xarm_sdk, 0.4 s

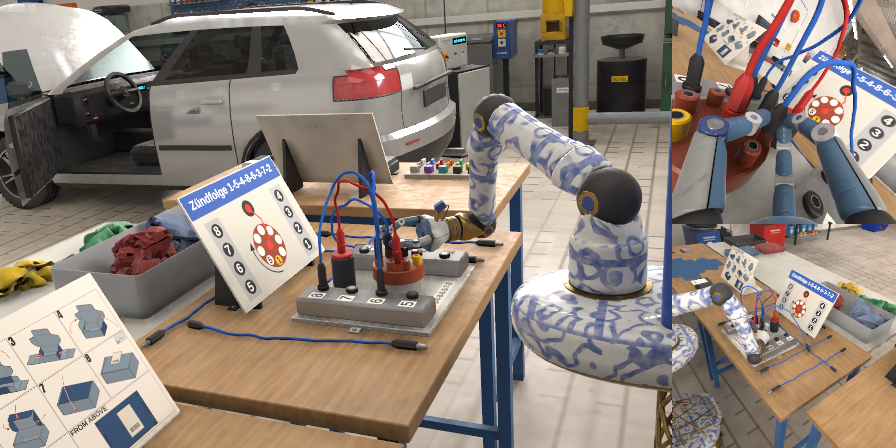R 554 -158 939, 72 70 3, 70 -72 1, 7, tips 0 -25 145, 7 1 148, -2 1 146. Base. Camera -21 1356 1496, 40 -86 -30, -91 -40 -9
arm.set_servo_cartesian([553.8, -158.0, 939.1, 14.9, -88.3, -150.7])
arm.set_gripper_position(44)
arm.move_thumb(0.0, -25.3, 144.7)
arm.move_index(7.0, 1.1, 147.5)
arm.move_middle(-2.4, 1.3, 146.1)
base.move(0.0, 0.0, 0.0)

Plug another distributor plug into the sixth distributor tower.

arm.set_servo_cartesian([553.4, -159.5, 939.1, 40.3, -88.9, -176.2])
arm.set_gripper_position(32)
arm.move_thumb(0.0, -26.6, 144.9)
arm.move_index(7.5, 1.2, 148.1)
arm.move_middle(-3.2, 2.3, 146.3)
